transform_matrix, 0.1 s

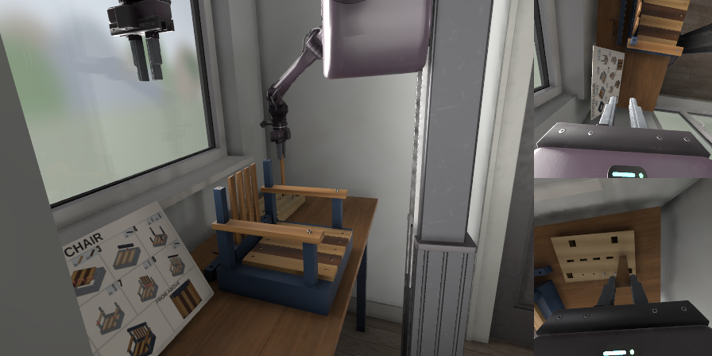R 414 -619 229, 0 0 -100, -19 -98 0, 25. L 456 189 581, 0 0 -100, -100 8 0, 22. Base. Camera 57 740 546, 29 -91 -29, -96 -28 -7
right matrix: 0.982 -0.190 -0.004 0.414 -0.190 -0.982 -0.002 -0.619 -0.004 0.003 -1.000 0.229; gripper: 0.025
left matrix: -0.077 -0.997 0.002 0.456 -0.997 0.077 -0.003 0.189 0.003 -0.003 -1.000 0.581; gripper: 0.022
base: 0.000 0.000 0.000

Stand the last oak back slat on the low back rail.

right matrix: 0.982 -0.190 -0.003 0.414 -0.190 -0.982 -0.003 -0.619 -0.002 0.004 -1.000 0.246; gripper: 0.000
left matrix: -0.077 -0.997 0.003 0.456 -0.997 0.077 -0.005 0.189 0.005 -0.003 -1.000 0.581
